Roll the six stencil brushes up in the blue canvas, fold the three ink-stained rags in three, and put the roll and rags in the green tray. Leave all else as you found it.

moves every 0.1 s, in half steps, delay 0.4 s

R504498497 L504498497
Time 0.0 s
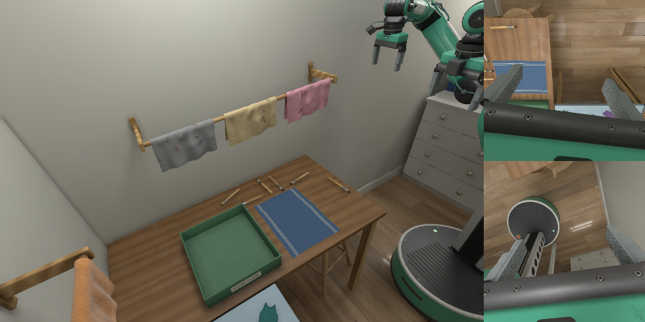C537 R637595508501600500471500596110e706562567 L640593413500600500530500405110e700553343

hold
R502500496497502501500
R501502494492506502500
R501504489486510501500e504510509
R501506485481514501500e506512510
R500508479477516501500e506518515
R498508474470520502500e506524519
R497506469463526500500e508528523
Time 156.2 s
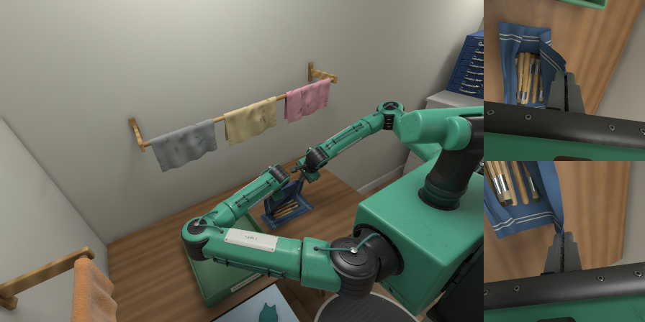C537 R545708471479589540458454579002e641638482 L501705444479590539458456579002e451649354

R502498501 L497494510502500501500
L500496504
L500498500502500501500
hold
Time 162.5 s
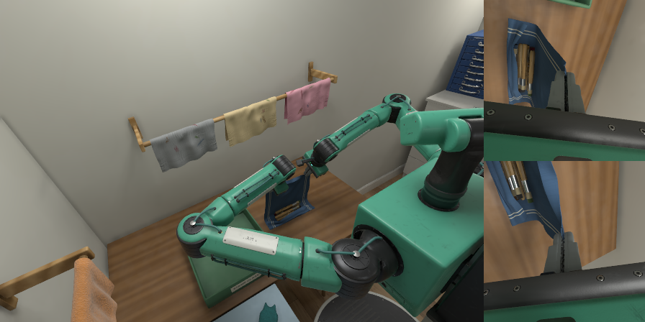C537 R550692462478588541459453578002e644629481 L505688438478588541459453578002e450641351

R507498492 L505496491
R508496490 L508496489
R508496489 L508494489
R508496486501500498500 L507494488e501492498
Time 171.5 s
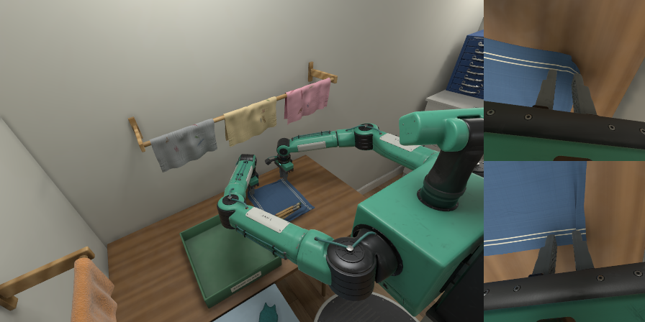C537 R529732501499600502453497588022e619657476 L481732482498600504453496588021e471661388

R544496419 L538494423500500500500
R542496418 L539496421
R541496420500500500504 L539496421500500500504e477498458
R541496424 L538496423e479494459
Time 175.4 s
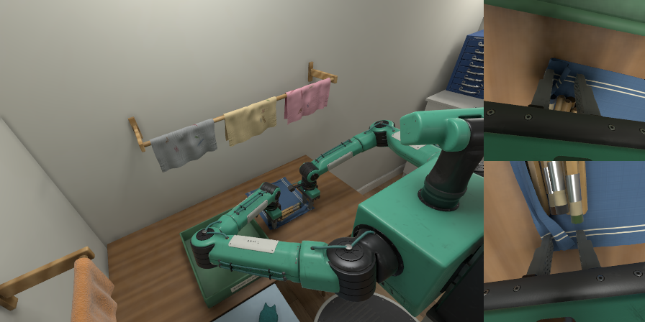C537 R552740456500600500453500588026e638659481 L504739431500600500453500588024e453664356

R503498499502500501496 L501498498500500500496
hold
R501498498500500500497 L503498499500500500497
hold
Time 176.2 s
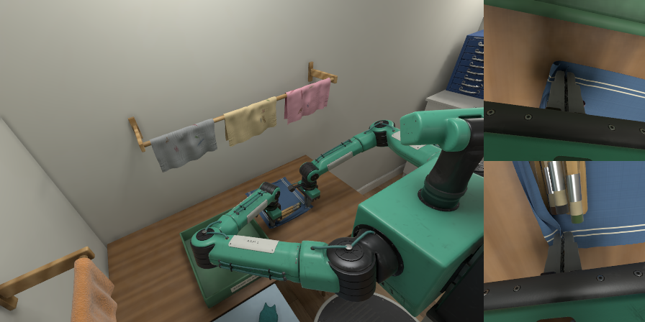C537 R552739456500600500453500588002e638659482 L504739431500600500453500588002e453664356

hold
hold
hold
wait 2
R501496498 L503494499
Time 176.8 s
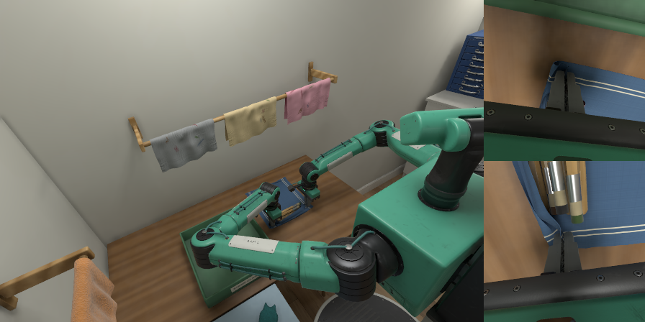C537 R552739456500600500453500588002e638659482 L504739431500600500453500588002e453664356

R501494498497500501500 L503492499498500499500
R502488496494500499500 L502488496494500499500
R504484497493500496500 L502484496492500498500
R503482499493500496500 L504482497493500496500
R501480498491500495500 L504482497491500495500
R503480499489500494500 L501482498489500494500
R502484501489500494500 L500482500488500493500
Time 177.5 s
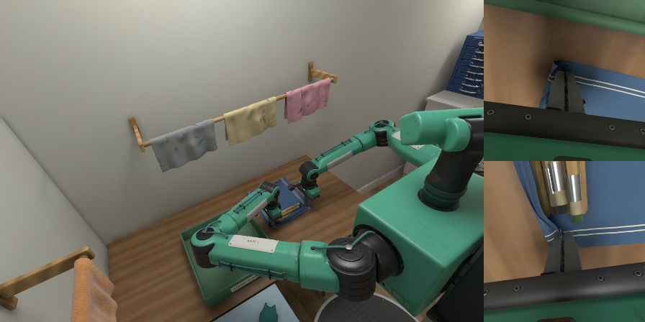C537 R552738456501600497453503588002e639658482 L504737431501600497453503588002e453663357

R501486503488500493500 L501484503486500492500e506488522
R498484504486500492500 L500484504485500494500e509492525
R497484505484500491500 L497484505483500493500e510500524
R497486505484500491500 L497488505484500491500e510498524
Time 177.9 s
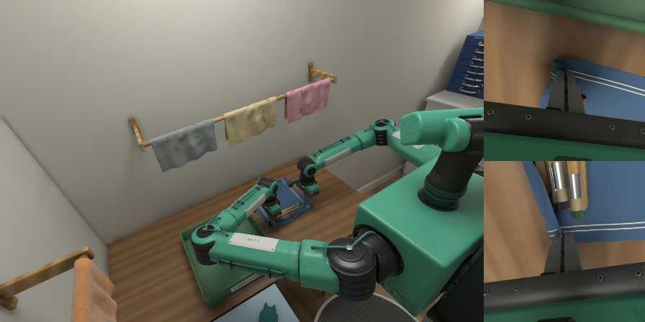C537 R552734456504599491454510588002e638658482 L504734431504600491453510588002e453662358

R498490508484500491500 L498492508484500491500e512502525
R498494508483500493500 L498494508484502491500
R495498509481500492500 L495496509484500491500
R495500509482500490500 L497498510483500493500
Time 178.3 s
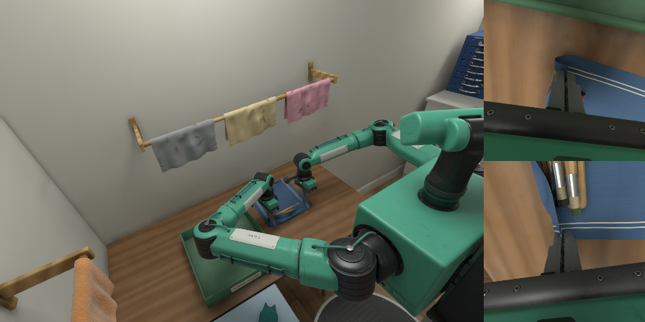C537 R552731457510597480455522586002e636658481 L504731432510597480454523586002e455660363

R497498510484500491500 L495500509483500493500
R497498510484500491500 L495500509484500491500
R497502510486500492500 L495502509484500491500
R495506509486500492500 L498506508486500492500
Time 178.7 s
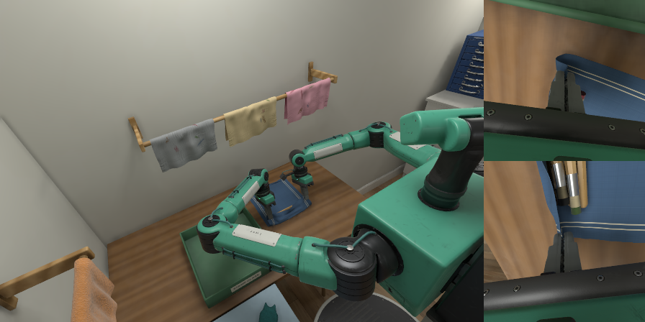C537 R550730459517592466457538582002e632661480 L502730434518593466457538582002e458661369

R495506509486500492500e467510489 L498508508485500494500
R498506508486500492500 L498506508485500494500
R498506508488500493500 L496504507488500493500
R499504506489500494500 L497504505489500494500
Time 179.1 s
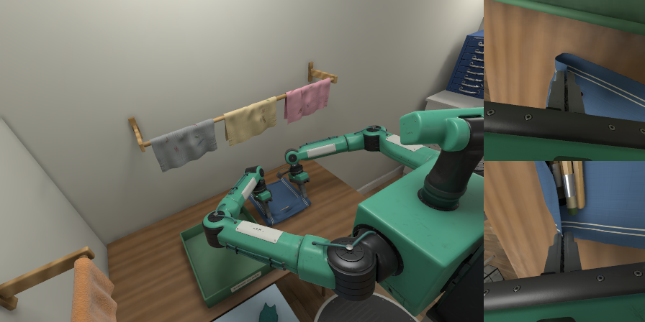C537 R549731462523587456459549577002e628663479 L501730436523587456459549577002e461663373

R498502504491500495500 L500504504491500495500
R499502502495500497500 L501502503495500497500
hold
hold
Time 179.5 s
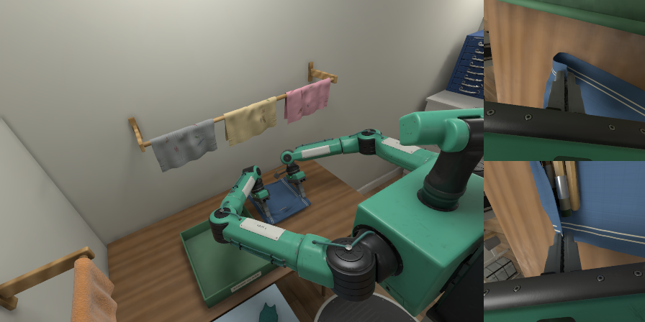C537 R548732464527580447463560571002e623666476 L500732438528580447462559571002e465666379

R503498499500500500500 L501498498500500500500
hold
hold
hold
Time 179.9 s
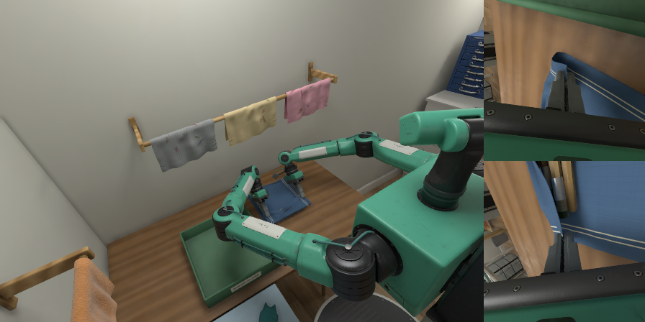C537 R548733464530577443464564568002e620667475 L500733439530577444464564568002e467667381

R502498501 L501498498498500499500
R502498501498500499500 L500498500
R503498504496500498500 L499498502498500499500
R503500504496500498500 L496498503496500498500e511494517
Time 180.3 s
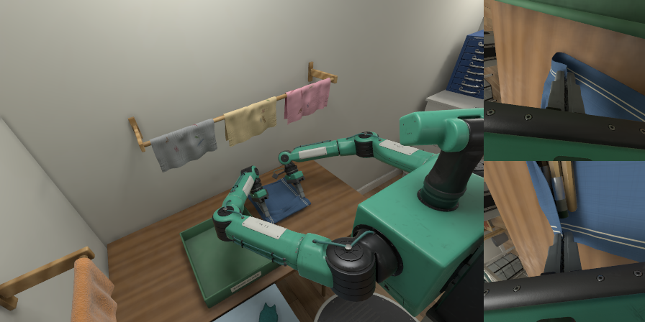C537 R548733465530577443464564568002e620667475 L500733439530577444464564568002e467667381

R503500504496500498500 L495500502495500497500e513494518
R503500506496500498500 L496500503496500498500e512496516
R502502505496500498500 L497502501496500498500e512498516
R501504503 L499502502e512492520
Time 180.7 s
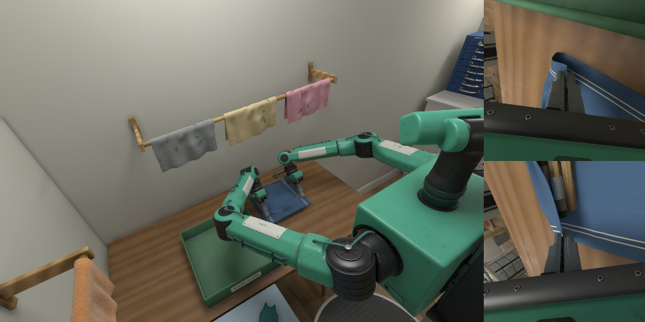C537 R548733465530576442465565567002e619668475 L499733439530576443465565567002e467668382

R502504501498500499500 L499504502497500501500e512498516
R504504502498500499500 L499504502497500501500
R502504501498500499500 L499504502496500498500
R501504503498500499500 L499504502
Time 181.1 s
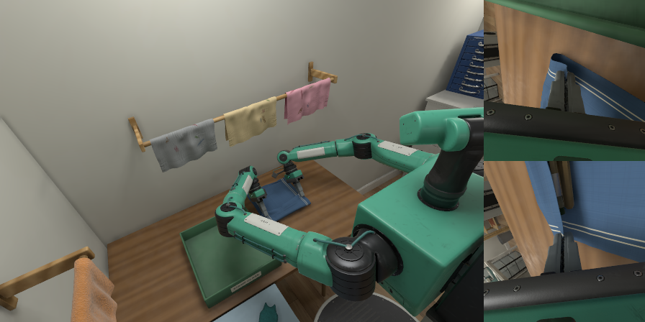C537 R548734467531574440466568565002e617669473 L498734440532573440466568565002e469665385

R501504503498500499500
L500500500500500500500
hold
hold
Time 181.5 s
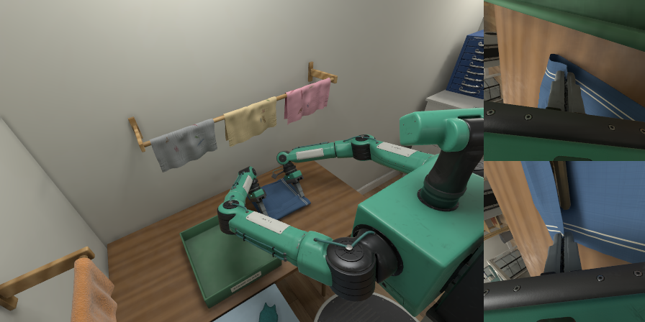C537 R548735467532573439466569564002e616670473 L497735441532572439466569564002e471666386

hold
hold
hold
R503498499500500500510 L502500496500500500510
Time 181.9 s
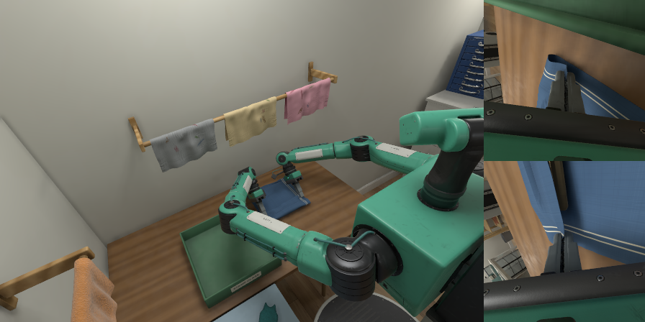C537 R548736468532572438467570564002e615670472 L497736441533572438467570563002e471667387

R503500499502500501506 L502500496502500501506
R501500498504498502506 L503500499504500502500
L502498501504500502500
R501498498504500502504 L500498500504500502507
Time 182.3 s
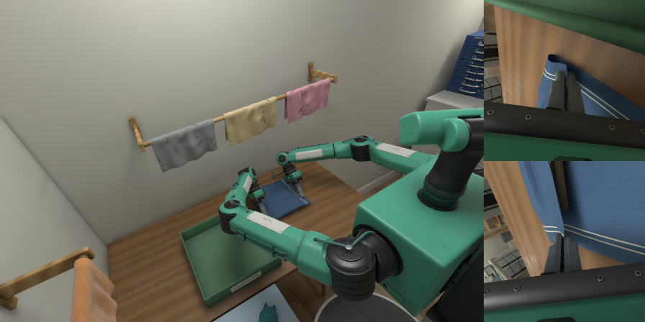C537 R548736468532572438467570564003e615670472 L497736441533572438467570563011e471667387

R501496503505500503500 L498494504505500503500
R498492508505500503500 L498490508505500503500
R496488511505500503500 L495488513507500504500
R492486514507500504500 L493486517509500505503
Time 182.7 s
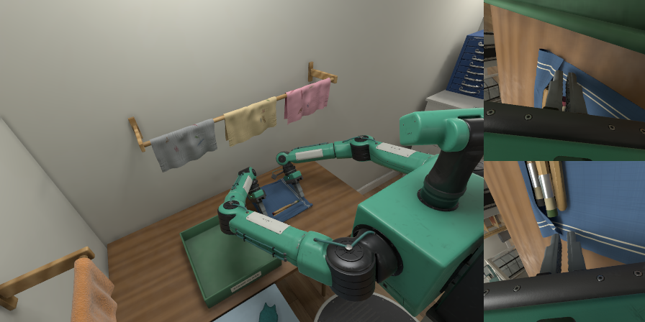C537 R547736468532574440465568565013e616670473 L497736441532574440466568565013e470666386

R491484516509500505500 L492484519509500505500
R492484519509500505505 L491484520509500505503
R491486520511500506500 L489484524514500508500
R489488524516500509508 L490486531519500511504
